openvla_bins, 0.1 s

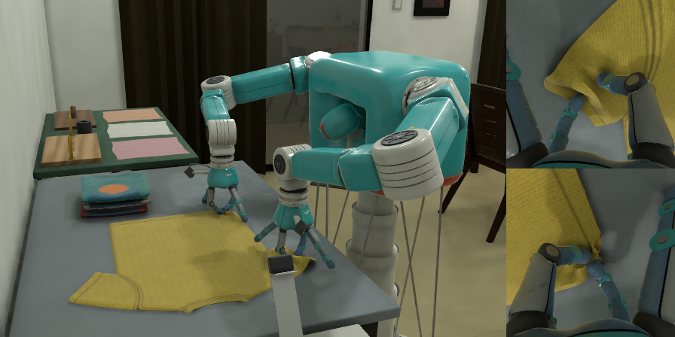R -78 113 1374, 1 95 30, 76 -20 61, 0, tips 0 -9 118, 88 0 116, 0 3 114, -88 0 115. L 84 190 1122, 0 95 30, -64 24 -73, 25, tips 0 18 123, 97 0 108, 0 -20 123, -97 0 108. Base. Camera 539, 0 -95 -31

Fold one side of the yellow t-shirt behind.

128 129 128 128 128 128 0 128 130 127 129 128 128 128 125 127 128 128 128 128 129 128 128 128 128 35 128 128 128 128 128 128 128 129 128 128 128 128 128 128 128
